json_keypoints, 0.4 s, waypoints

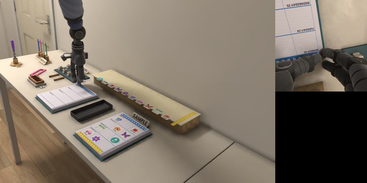R 800 99 -15, 1 12 -99, 6 99 12, 1, tips 0 -11 175, 15 13 178, -15 13 177. Camera 380 -1062 530, 51 74 -44, 84 -55 5
{"arm": {"points": [799.0, 84.5, 104.5, 799.4, 88.0, -15.9, 800.7, 109.0, -13.4], "thumb": [0.0, -10.7, 174.9], "index": [15.2, 13.2, 177.7], "middle": [-15.2, 12.7, 177.5]}}

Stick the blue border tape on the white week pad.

{"arm": {"points": [802.1, 65.7, 111.0, 802.1, 65.9, -9.8, 798.1, 93.3, -6.5], "thumb": [0.0, -15.9, 176.1], "index": [15.2, 14.0, 177.6], "middle": [-15.2, 13.5, 177.8]}}
